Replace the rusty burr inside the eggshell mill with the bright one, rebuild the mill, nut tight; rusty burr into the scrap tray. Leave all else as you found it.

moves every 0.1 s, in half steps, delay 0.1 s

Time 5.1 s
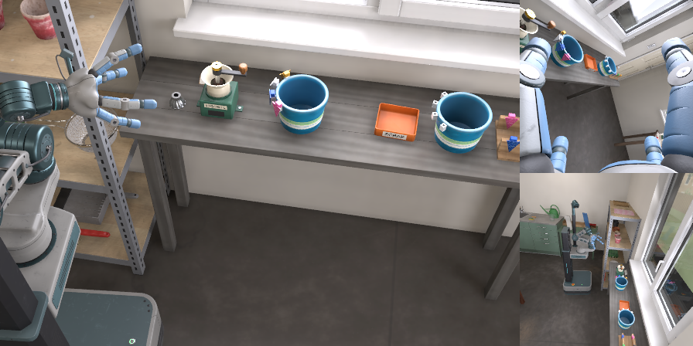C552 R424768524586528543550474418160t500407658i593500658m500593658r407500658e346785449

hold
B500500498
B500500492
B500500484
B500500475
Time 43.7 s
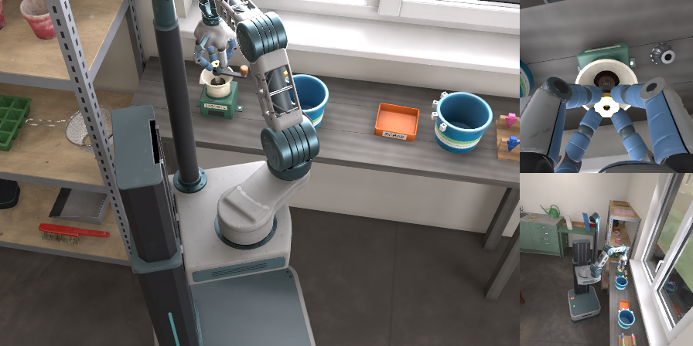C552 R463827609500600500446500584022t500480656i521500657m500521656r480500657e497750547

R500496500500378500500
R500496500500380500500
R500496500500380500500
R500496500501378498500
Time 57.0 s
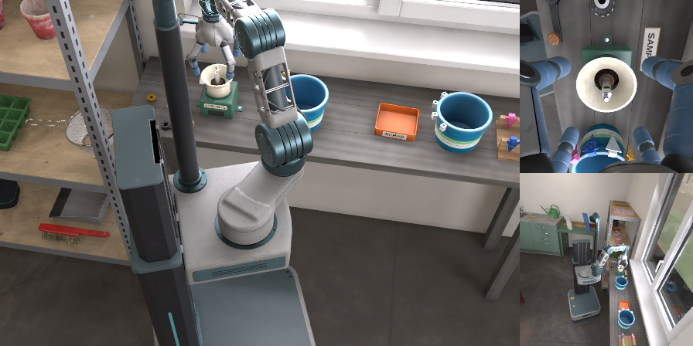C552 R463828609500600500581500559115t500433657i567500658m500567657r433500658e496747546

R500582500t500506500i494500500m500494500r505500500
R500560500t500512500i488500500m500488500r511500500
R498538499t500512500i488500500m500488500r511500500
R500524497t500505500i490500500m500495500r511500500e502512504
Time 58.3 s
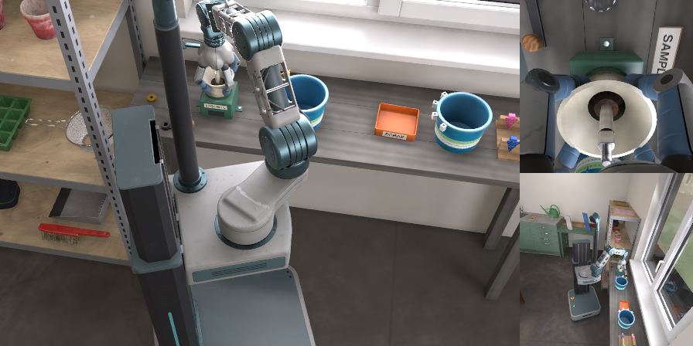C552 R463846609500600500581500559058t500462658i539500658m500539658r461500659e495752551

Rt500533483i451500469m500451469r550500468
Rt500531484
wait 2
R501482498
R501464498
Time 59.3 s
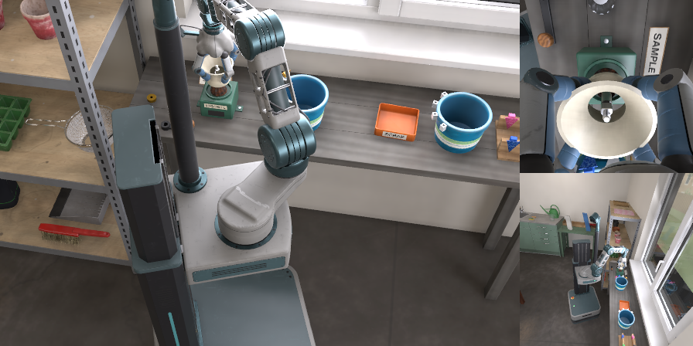C552 R463835609500600500581500559054t500465656i536500657m500537657r463500657e496749548

R508418499
R521432495
R554454490
R591474484
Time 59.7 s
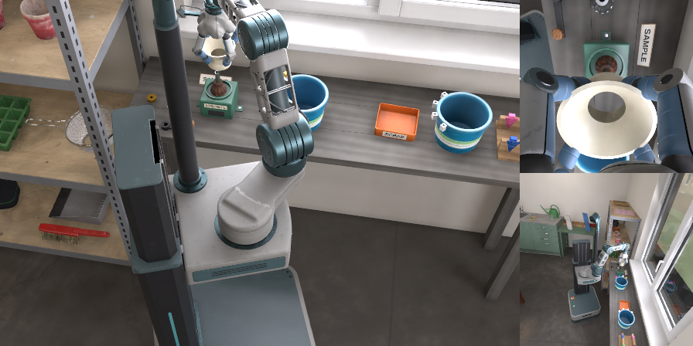C552 R467816609500600501581500559054t500465656i536500657m500537657r463500657e498746544

R616490481
R624498476
R627502476
R627502476
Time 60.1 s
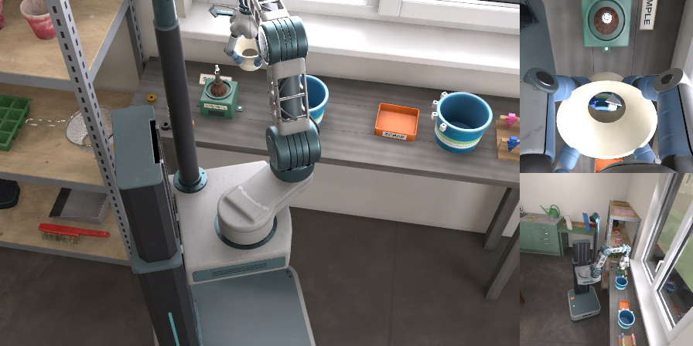C552 R491815605500600501581500559054t500465656i536500657m500537657r463500657e509743536

R627502476
R627502476
R628504477t500530486m500452469
R627508479
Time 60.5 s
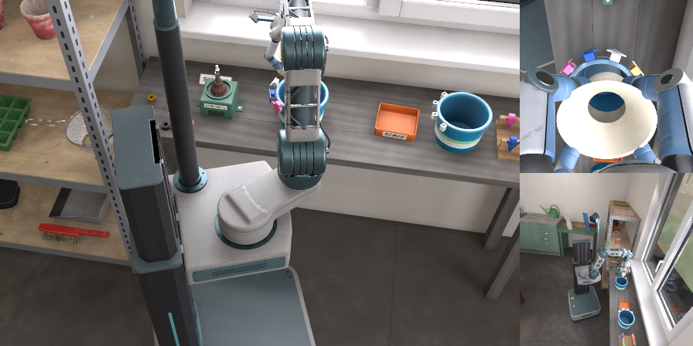C552 R518815600499600500581500559054t500465656i536500657m500537657r463500657e520742528

R625518478
R621530477
R613550478
R603568481
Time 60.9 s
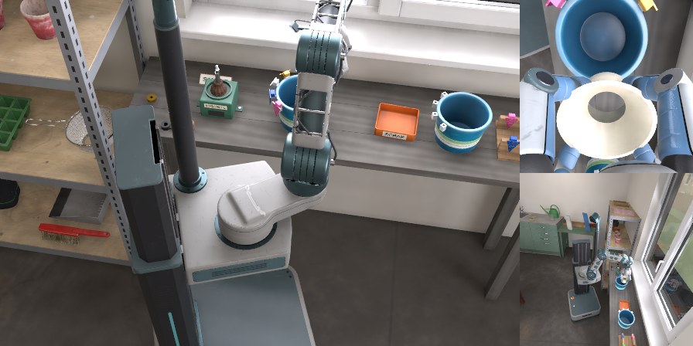C552 R542819596499600500581500559053t500465656i536500657m500537657r463500657e529743525

R585588485
R568604488
R546612491e536532526
R526612494
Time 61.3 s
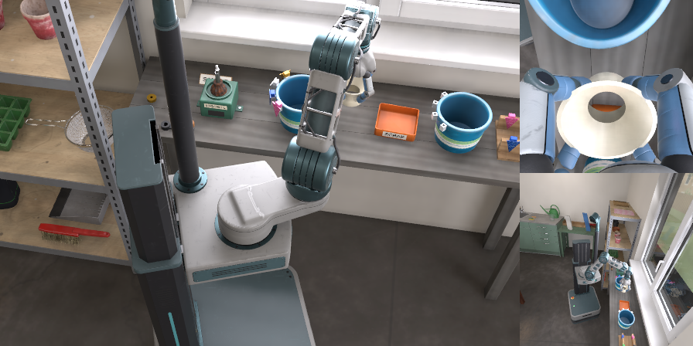C552 R562840592499600500581501559053t500465656i536500657m500537657r463500657e537747529

R511598498
R502578501
R500554500
R498534499
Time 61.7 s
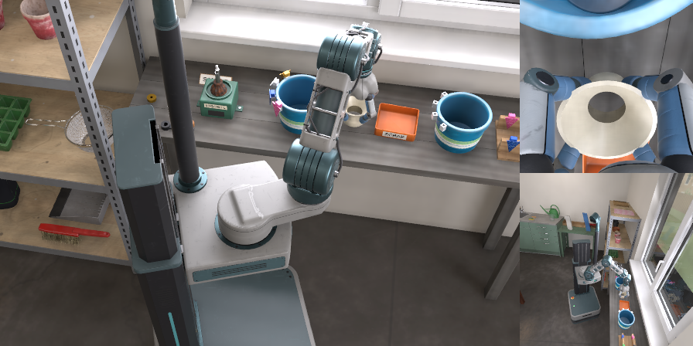C552 R565860592500600500581501559053t500465656i536500657m500537657r463500657e542754535

R497518500
R497510500
hold
hold
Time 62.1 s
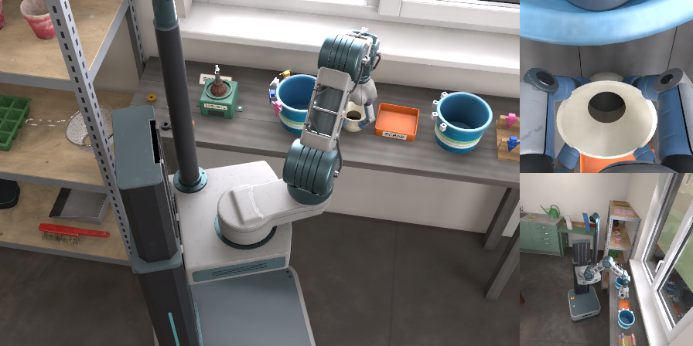C552 R564864592500600500581500559053t500465656i536500657m500537657r463500657e543756537

R500500500
hold
Rt500516494i473500488m500472488r528500488
R500500500500504500500t500501500i499500500m500501500r500500499
R500500500500506500500t500498500i502500500m500502500r498500500
Rt500496500i504500500m500503500r497500500
R500498500t500489500i511500500m500509500r490500500
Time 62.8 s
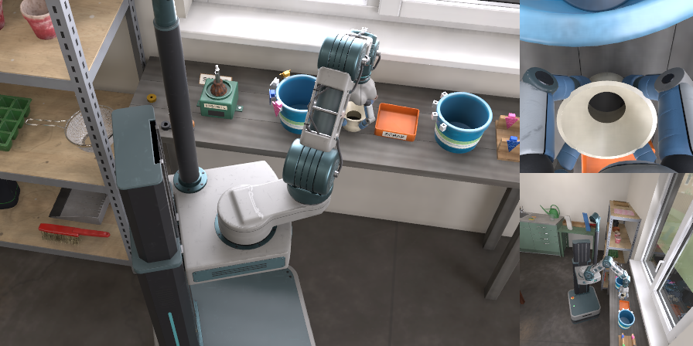C552 R564864592500600500582500557057t500463656i538500657m500540657r461500657e543756537

R500494500t500474501i525500500m500524500r475500500
R500484500t500474501i526500500m500527500r473500500
R500472500i518500500m500518500r482500500
R500448500t500494500i508500500
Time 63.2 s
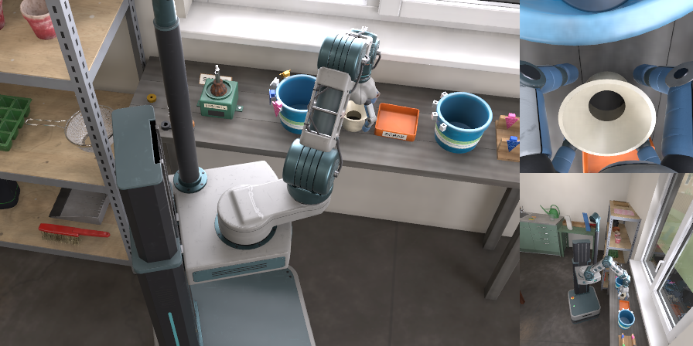C552 R564862592500600500583500556102t500439657i560500658m500560658r440500658e543755537

R498418499501500498500r498500500
R490392500508500496500t500513500i488500500m500488500r512500500
R477380501518500489500i488500500m500488500r512500500
R458382504529500481500t500512500i488500500m500488500r512500500
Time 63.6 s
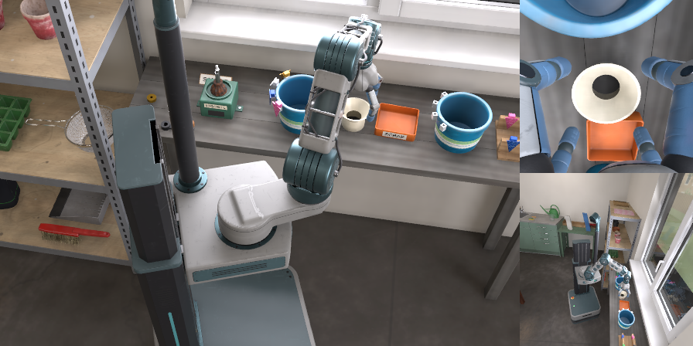C552 R564846592501600503583497556110t500436657i565500658m500565658r435500658e539749529

R432392508538500476500t500512500i488500500m500488500r512500500
R410414511544498477500t500512500i488500500m500488500r512500500
R391438514549496481500t500512500i488500500m500488500r512500500
R379464516544496490500t500511500i488500500m500488500r513500500
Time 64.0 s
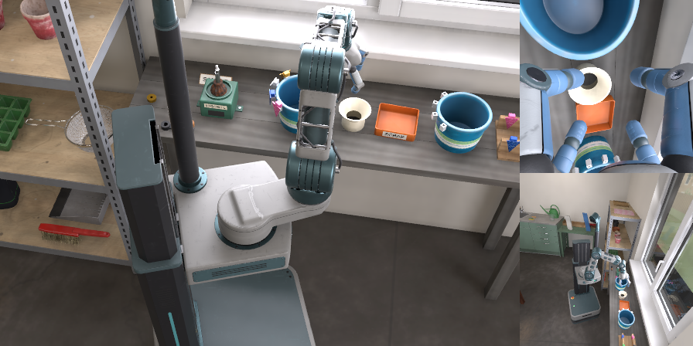C552 R551823594517594529580470552076t500454657i549500658m500549658r451500658e528740507

R374484520536496499500t500505500i494500500m500494500r506500500
R372496523521494508500t500504500i494500500m500494500r506500500
R371500524504494515500t500504499i494500498m500494498r506500498
R372502526486494519500t500513496i480500493m500480493r520500493
